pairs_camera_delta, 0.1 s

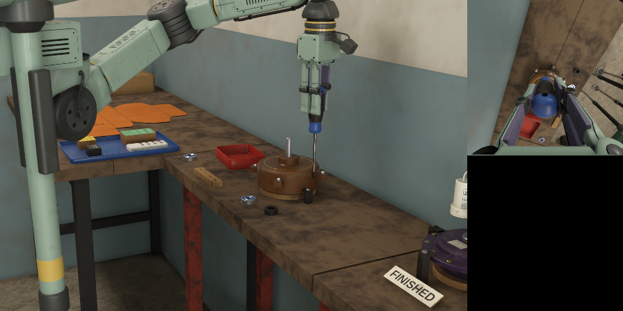R 176 -110 1322, 0 96 28, -68 20 -71, 31. Base. Camera 1282, 0 -96 -28

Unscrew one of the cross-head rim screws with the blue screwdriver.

position x=+0 y=-23 z=-7 rotation rx=+0.5 ry=-0.1 rz=+0.2 grip=-10
